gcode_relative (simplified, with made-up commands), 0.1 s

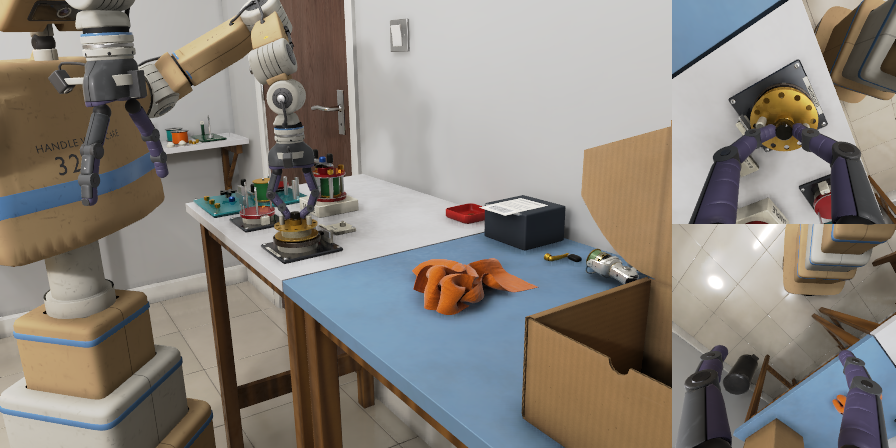R 335 -234 1083, 0 0 -100, 0 100 0, 126, tips 0 -74 146, 0 74 147. L 359 249 903, 0 0 -100, -94 -34 0, 15, tips 0 16 145, 0 -15 146. Base. Camera 822 -867 1236, -31 91 -29, 95 30 -5

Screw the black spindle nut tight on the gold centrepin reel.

T2 G91 G1 X0.0 Y0.0 Z0.0 A0.0 B0.1 C0.3 S0.4
T2 M100 (thumb) 0.0 5.6 2.9
T2 M100 (index) 0.0 -6.5 5.9
